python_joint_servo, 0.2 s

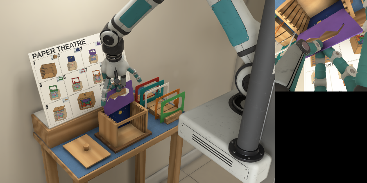R joints -23 29 109 -17 40 30, 561 163 1026, 14 -15 -98, 99 11 12, 1, tips 0 -9 147, 93 -31 143, 7 7 147, -6 5 150, -93 -31 143. Torso joints 786. Base. Camera -448 849 1757, 67 -53 -52, -61 -79 1
arm.servo_j([-0.404, 0.499, 1.896, -0.303, 0.701, 0.527])
arm.gripper.move(0.001)
arm.move_thumb(0.000, -0.009, 0.147)
arm.move_index(0.093, -0.031, 0.143)
arm.move_middle(0.007, 0.007, 0.147)
arm.move_ring(-0.006, 0.005, 0.150)
arm.move_little(-0.093, -0.031, 0.143)
torso.move(0.786)
base.move(0.000, 0.000, 0.000)

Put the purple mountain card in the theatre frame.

arm.servo_j([-0.380, 0.513, 1.911, -0.267, 0.651, 0.485])
arm.gripper.move(0.000)
arm.move_thumb(0.000, -0.003, 0.144)
arm.move_middle(0.002, 0.002, 0.143)
arm.move_ring(0.001, -0.004, 0.145)
